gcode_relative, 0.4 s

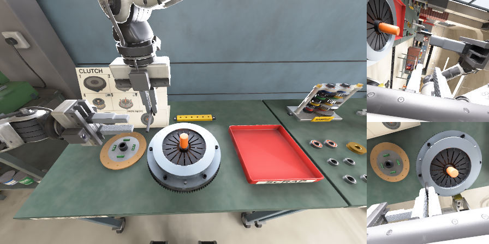R 381 86 283, 0 -1 -100, 4 -100 1, 5. L 324 138 280, 3 -100 0, 1 0 100, 24. Base. Head 0 45. Camera 121 0 490, 71 0 -71, 0 -100 0

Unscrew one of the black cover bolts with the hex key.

T1 G91 G1 X0.6 Y1.4 Z0.5 A0.0 B0.1 C-0.4 S0.4
T2 G91 G1 X-0.3 Y-8.5 Z0.6 A-0.6 B0.1 C0.4 S23.7
